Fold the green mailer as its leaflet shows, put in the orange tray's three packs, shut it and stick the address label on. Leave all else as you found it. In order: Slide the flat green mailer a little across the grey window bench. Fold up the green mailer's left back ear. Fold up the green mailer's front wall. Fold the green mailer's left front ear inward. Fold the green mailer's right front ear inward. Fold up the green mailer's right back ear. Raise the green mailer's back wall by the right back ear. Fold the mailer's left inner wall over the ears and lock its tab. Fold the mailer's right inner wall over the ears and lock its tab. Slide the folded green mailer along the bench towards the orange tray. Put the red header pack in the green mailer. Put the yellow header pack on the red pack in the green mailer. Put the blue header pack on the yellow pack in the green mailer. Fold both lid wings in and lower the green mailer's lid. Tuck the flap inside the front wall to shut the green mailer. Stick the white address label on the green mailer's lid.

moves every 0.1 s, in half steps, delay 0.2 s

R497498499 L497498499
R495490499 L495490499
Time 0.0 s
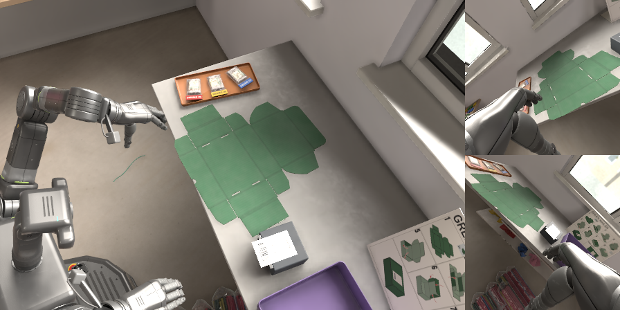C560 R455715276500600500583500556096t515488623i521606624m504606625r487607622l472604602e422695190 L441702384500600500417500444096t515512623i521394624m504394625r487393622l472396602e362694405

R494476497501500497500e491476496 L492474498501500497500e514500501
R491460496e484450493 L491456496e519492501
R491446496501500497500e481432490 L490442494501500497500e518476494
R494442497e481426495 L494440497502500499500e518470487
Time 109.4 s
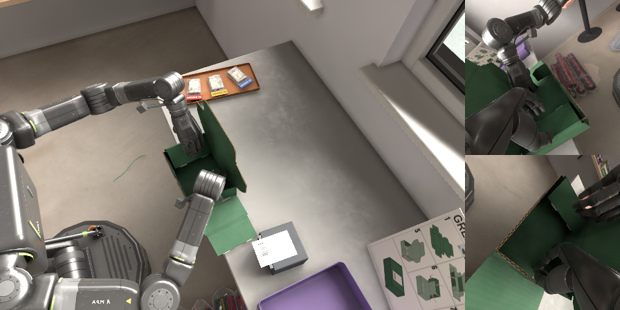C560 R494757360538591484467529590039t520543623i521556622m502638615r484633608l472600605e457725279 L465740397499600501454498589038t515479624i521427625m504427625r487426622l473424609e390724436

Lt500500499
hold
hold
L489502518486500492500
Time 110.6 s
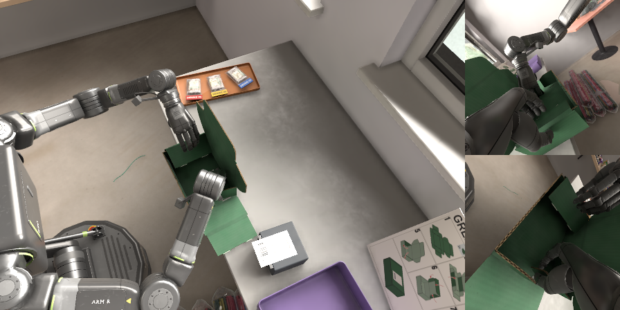C560 R494757360538591484467529590039t520543623i521556622m502638615r484633608l472600605e457725279 L462745402514596474456529585037t515479624i521427625m504427625r487426622l473424609e378737440

L505532488531500517500
L504532491530500515500
L501534495526500513500r500502500l500501500
L500524500517500509500t501494500i500503500r500505500l500505500
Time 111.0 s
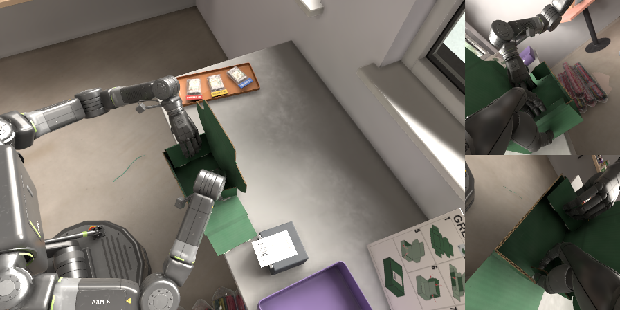C560 R494757360538591484467529590039t520543623i521556622m501638615r484633608l472600605e457725279 L462752401506599488455514588038t515480624i521426625m504426625r487426622l473424609e381734439

Lt501492499i500504500m500503500
Lr500501500
Lr500501500
hold
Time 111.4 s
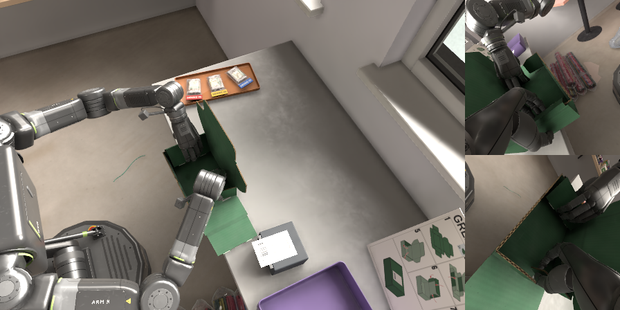C560 R494757360538591484467530590039t520543623i521556622m501638615r484633608l472600605e457725279 L463755401501600500455501589039t515480624i521426625m504425625r487428622l473428609e383732438

Li500505499
hold
L496510505t500494499
hold
L494510506
L492510507
L493510508501500502500
L493508511498500501500
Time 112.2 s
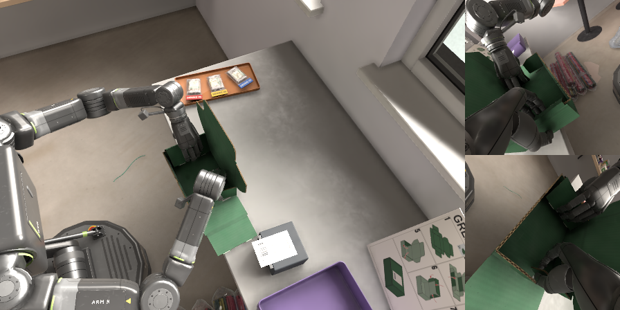C560 R494757360538591484467529590039t520543623i521556622m501638615r484633608l472600605e457725280 L462755401501600499455501589039t515479624i521425625m504424625r487427622l473429609e383732438

L489508513496500500500
L488508516496500500500
L489506518496500500500m501506499r501503499
Rt502522490 L489506518496498500500
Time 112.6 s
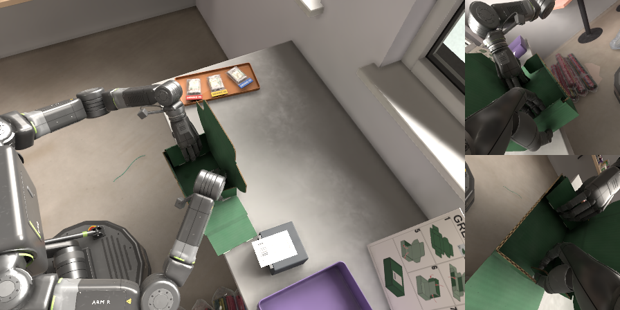C560 R494758360538591484467529590039t520543623i521556621m501639614r484633608l472600605e457725280 L462755401502600497455504589038t515477624i521424625m504423626r487426622l473429609e382733439

Rm503495504 L491506517491498496500
Rm503494504 L492504514484500493500r500503499
L492504514481500490500
L492504514477498488500r500502499
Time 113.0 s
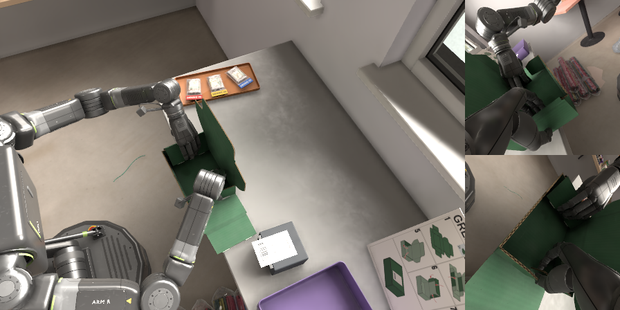C560 R494758360538591484467530589040t520543623i521556621m502640613r484633608l472600605e457725280 L461756403505599491455511589037t515475624i521423625m504423626r488425622l473429609e380735440

L493502511483498491500
L495502507
L498500504506500503500t501497500i500508499m500506498
L499500503517500509500i500509499m500507498
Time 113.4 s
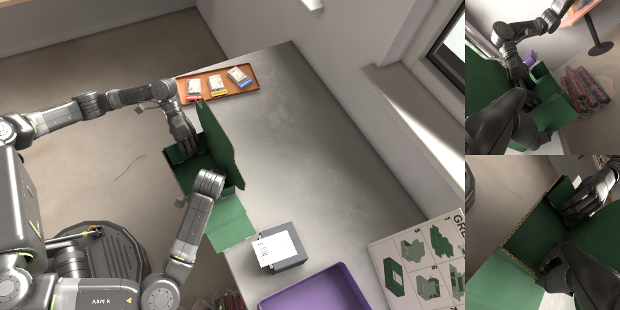C560 R494758360538591484466530589039t520543623i521556621m502640613r484633608l472600605e457725280 L460756404511597478456525586036t515475623i521423625m504423626r487425622l473429609e375739440

L501500502518500511500t501496499
L499502503t501494499i500510499m500507498r500503500
L496504505504498502500t500493498
L497504506t500492498i500510498m500507498r500503500
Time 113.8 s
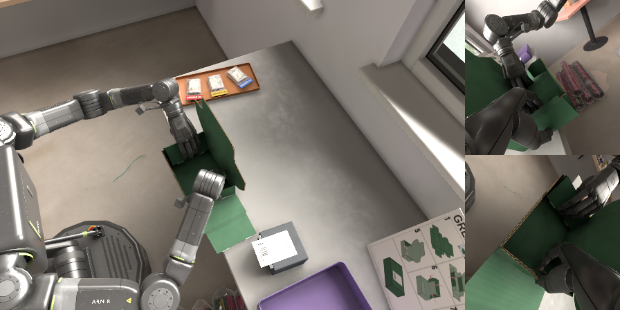C560 R494758360538591484467530589039t520543623i521556621m502640613r484633608l472600605e457725280 L461756403507599487456515588035t515475624i521425625m504425625r487426621l473429609e378737440

Lt501491498i500511498r500503499
L499504505503500501500t501491498m500508498r500504499
L498506504513500506500t501490498i499512498
L498508504520500511500t501488497
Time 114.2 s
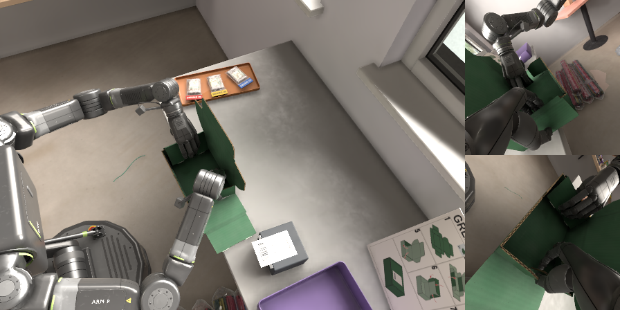C560 R494758360538591484466530589039t520543623i521556621m502640613r484633608l472600605e457725280 L461756403507599487455514588034t515474624i521426625m504425625r487427621l473429609e378737440

L497508506511500507500t501487497i500513498m500508498
L496508509497498499500t501486496
L494508510484498493500t501485496i500513497r501503500
L494508510478498490500t501484496i499514497m500508498
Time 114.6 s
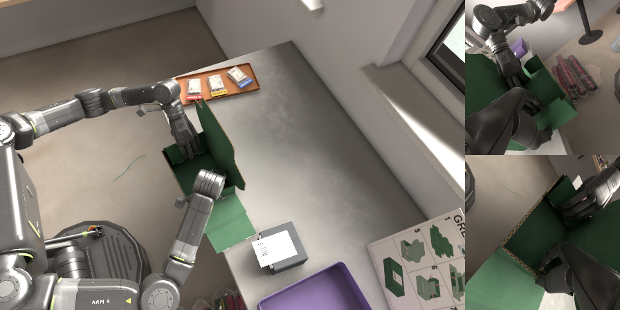C560 R494758360538591484467530589039t520543623i521556621m502640613r484633608l472600605e457725280 L461756403503600494455507589032t515474624i521427625m504426625r487428621l473429609e380734439

L493506511474500487500
L494504510477500488500t501483495i500515496m500509497r500505499
L497504506490500494500t502481494i500518496m501511497l500502500
L499504503504498502500t502481494i500519495m501512497r500506499
